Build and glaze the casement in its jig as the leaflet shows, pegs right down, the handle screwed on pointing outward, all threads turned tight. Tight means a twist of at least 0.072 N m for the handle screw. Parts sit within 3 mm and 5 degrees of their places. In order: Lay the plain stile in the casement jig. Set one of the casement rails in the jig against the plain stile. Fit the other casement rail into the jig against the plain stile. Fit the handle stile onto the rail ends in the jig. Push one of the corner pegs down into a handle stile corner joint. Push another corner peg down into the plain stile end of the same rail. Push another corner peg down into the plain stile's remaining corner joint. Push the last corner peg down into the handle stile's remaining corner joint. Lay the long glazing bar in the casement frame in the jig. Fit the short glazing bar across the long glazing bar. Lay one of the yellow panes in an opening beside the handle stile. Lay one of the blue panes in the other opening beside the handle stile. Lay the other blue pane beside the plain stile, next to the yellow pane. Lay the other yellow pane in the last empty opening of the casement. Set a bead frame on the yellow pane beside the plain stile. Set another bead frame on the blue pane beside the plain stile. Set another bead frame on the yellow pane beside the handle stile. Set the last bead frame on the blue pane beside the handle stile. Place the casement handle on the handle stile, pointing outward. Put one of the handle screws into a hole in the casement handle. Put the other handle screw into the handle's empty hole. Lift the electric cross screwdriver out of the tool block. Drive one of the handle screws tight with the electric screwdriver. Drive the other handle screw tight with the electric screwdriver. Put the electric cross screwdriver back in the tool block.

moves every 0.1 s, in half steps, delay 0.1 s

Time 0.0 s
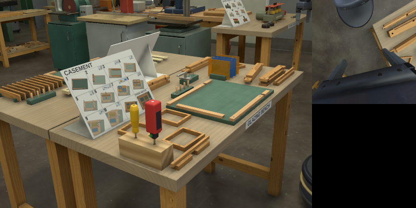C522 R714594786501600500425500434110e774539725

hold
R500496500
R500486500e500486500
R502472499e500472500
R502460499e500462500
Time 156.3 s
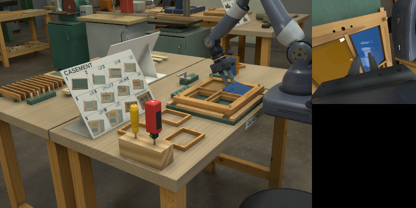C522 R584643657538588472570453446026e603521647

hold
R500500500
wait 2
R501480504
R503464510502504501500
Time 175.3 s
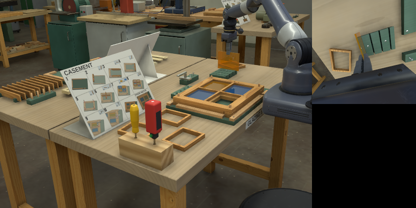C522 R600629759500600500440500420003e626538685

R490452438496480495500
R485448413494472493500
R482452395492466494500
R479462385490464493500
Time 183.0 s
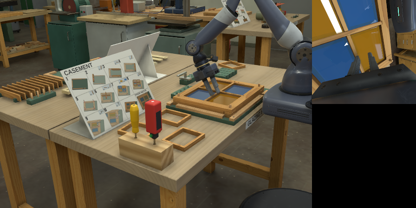C522 R560642628538588472570452447026e591525631

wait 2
R500482500500502500500
R495468497504506499505
R483472492513518500500
R469488486519532501500
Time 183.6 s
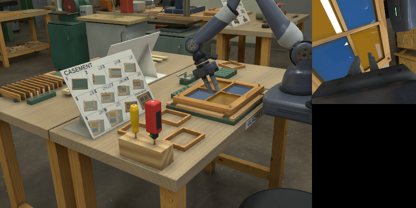C522 R559639627538588472569453445026e593524630

R453498481525546501500
R441502476530556502500
R438502474530562502500
R439500476528562504500
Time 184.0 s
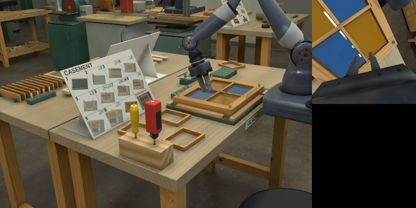C522 R549638623530593478546466418031e592524626

R439500476526562505500
R438500474525564507500
R436502475524566510500
R439506476522564510500
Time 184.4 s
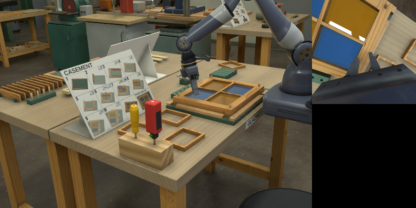C522 R535638618518597487503486401031e589526621

R439518478518564511500
R444530479516560512500
R455538482512550511500
R467540487507536510500
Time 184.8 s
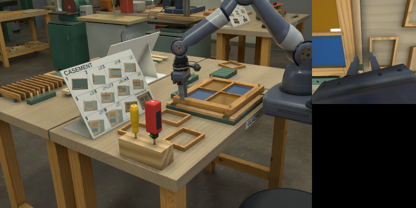C522 R521643613506600496458499409031e584530616

R479532492504524507500
R488520495503514503500
R498508499501506502500
R502502499501502502500
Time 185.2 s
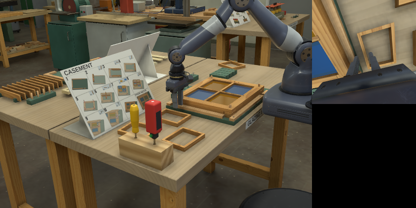C522 R516650611501600500440501420031e580535614

hold
hold
hold
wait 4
R501516502
